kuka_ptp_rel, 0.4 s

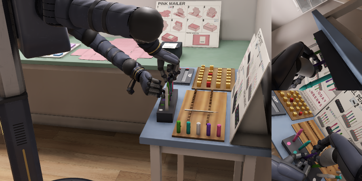R joints 85 67 -110 132 32 -72 95, 447 -260 131, 0 1 -100, 97 -23 0, 0, tips 12 39 123, 24 52 125, 6 55 126, -10 43 56, -22 41 51. L joints 47 5 -92 78 -20 3 -13, 444 -261 66, 70 -66 -26, 69 72 1, 0, tips 15 -35 124, 17 -55 125, 7 -45 62, -10 -43 56, -22 -42 51. Torso joints 741. Base. Camera -205 -1308 615, 40 83 -39, 89 -45 -5

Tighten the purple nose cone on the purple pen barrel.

R: PTP_REL {A1 -3.09, A2 -14.01, A3 6.22, A4 -6.93, A5 14.24, A6 -27.88, A7 36.32}
R: SET_thumb({thumb_x -1.7, thumb_y -4.1, thumb_z 1.5})
R: SET_index({index_x 0.3, index_y 1.7, index_z 0.2})
R: SET_middle({middle_x 0.5, middle_y 2.3, middle_z 1.1})
L: PTP_REL {A1 0.28, A2 0.05, A3 -0.21, A4 0.41, A5 0.11, A6 -0.38, A7 0.15}
L: GRIP(0.5)
L: SET_thumb({thumb_x 0.1, thumb_y -2.2, thumb_z -1.0})
L: SET_index({index_x 0.0, index_y 1.8, index_z -0.9})
SET_torso({t1 -1.6})
